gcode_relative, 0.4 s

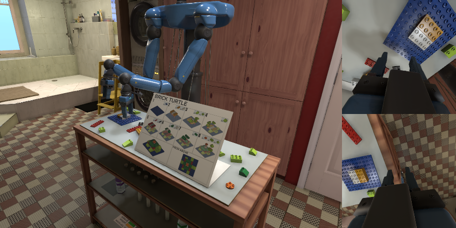R 473 -319 127, 19 -5 -98, -9 -100 3, 35. L 504 -44 71, 0 0 -100, -94 -35 0, 63. Base. Camera 1271 968 554, -71 -60 -36, -65 76 0

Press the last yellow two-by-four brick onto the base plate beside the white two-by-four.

T2 G91 G1 X32.1 Y103.8 Z-0.6 A-0.3 B-0.1 C27.0 S62.7
